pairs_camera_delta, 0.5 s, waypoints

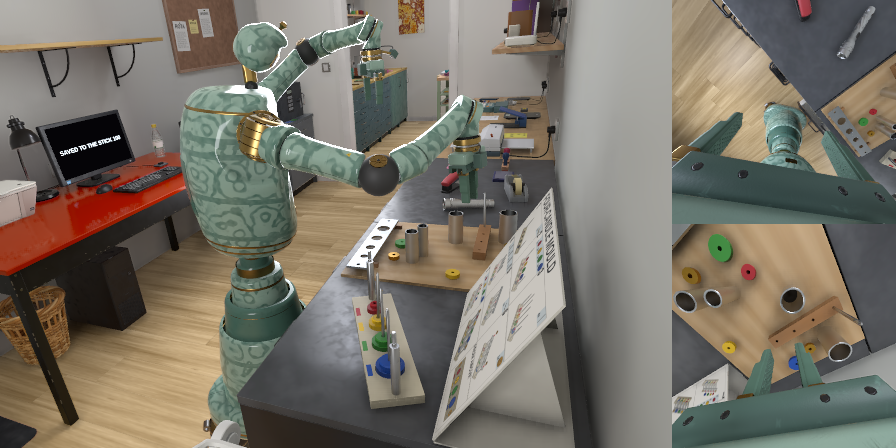R 344 -72 1159, 15 94 30, 67 -32 67, 31. L 125 -417 1497, 8 92 38, 24 36 -90, 110. Base. Camera 569, -8 -92 -38

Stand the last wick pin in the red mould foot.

R: position x=+73 y=-25 z=+85 rotation rx=-1.0 ry=-19.9 rz=-7.4 | L: position x=+0 y=+0 z=+0
